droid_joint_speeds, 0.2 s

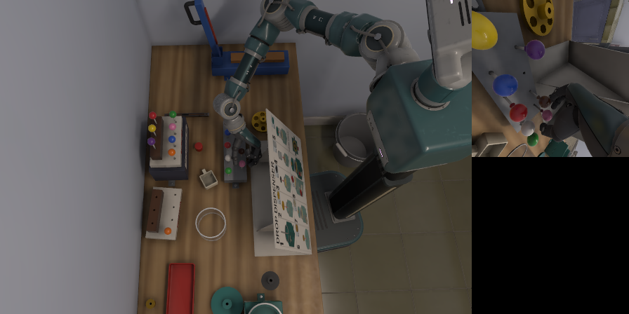R joints 53 54 -91 95 -68 55 1, 403 -109 85, 32 70 -64, -92 6 -39, 37, tips 15 20 124, 24 72 126, 6 73 125, -10 40 66, -21 39 60. Torso joints 874. Camera 514 282 1268, -7 -33 -94, -98 19 1

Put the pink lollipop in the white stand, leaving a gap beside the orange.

[0.03, 0.00, -0.02, 0.02, -0.03, 0.02, 0.06, 0.71, 0.000, 0.010, 0.000, 0.000, -0.010, 0.000, 0.000, -0.015, 0.000, 0.000, 0.000, 0.000, 0.000, 0.000, 0.000, 0.000]
